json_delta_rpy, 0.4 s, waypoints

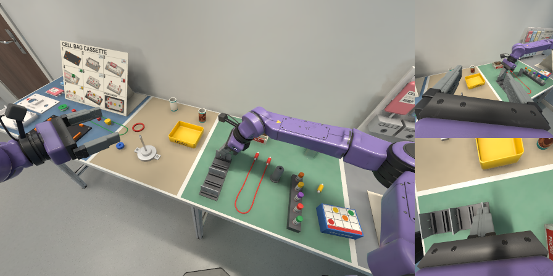R 550 -120 63, 21 40 -89, 88 -47 0, 1. L 484 212 303, 59 -79 -16, -81 -57 -13, 94. Base. Camera 129 -9 622, 66 -8 -75, -11 -99 0

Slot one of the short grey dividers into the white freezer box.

{"right": {"position": {"x": 26.4, "y": -33.2, "z": 70.0}, "rotation": {"roll": -1.7, "pitch": 1.2, "yaw": -23.4}, "grip": 0.00}, "left": {"position": {"x": -0.7, "y": -0.7, "z": -0.1}}, "base": {"forward": 0.5, "left": 0.0, "turn_left": 0.0}}
